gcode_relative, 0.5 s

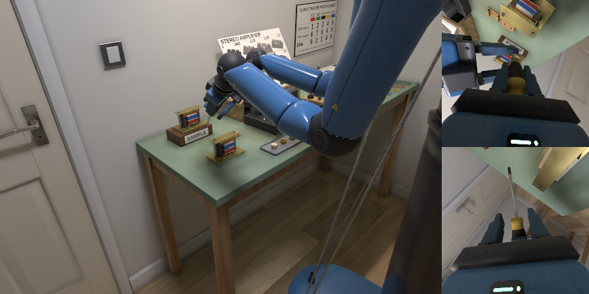R 523 -187 190, 61 43 -67, -78 14 -61, 50. L 508 -150 216, 45 -54 -71, 44 83 -35, 30. Base. Camera 211 691 538, 28 -84 -47, -96 -28 -7

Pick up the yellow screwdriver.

T1 G91 G1 X-39.2 Y-63.5 Z37.0 A-9.4 B-1.2 C0.0 S50.3
T2 G91 G1 X2.7 Y-1.9 Z4.2 A0.8 B5.5 C4.0 S0.0
